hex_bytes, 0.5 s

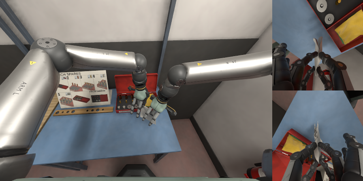R 110 502 305, -14 99 10, -61 -1 -79, 0, tips 0 -10 146, 23 77 145, 0 8 148, -23 78 145. L 45 497 356, 13 99 -10, 61 0 79, 0, tips 0 12 146, 23 -88 140, 0 -6 148, -23 -88 140. Base. Head 0 45. Camera 669, 0 71 70, 100 0 0

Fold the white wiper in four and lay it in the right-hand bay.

82372E7D77917F454FFFF8008008008008008008008008008008008007C57F37F47847F4552FFF800800800800800800800800800800800800800800800800800
